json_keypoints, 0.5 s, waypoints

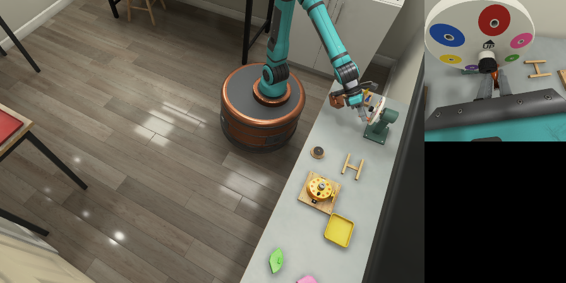R 573 -363 893, 67 -33 -66, -5 -91 41, 15. Base. Camera 330 -1342 1952, -26 46 -85, 89 45 -3
{"arm": {"points": [492.1, -323.8, 972.5, 573.4, -347.4, 885.7, 571.8, -379.1, 899.8]}, "base": [0.0, 0.0, 0.000]}

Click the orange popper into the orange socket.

{"arm": {"points": [507.0, -324.4, 972.9, 588.3, -355.0, 889.4, 587.3, -373.2, 897.6]}, "base": [-0.1, 0.0, 0.000]}
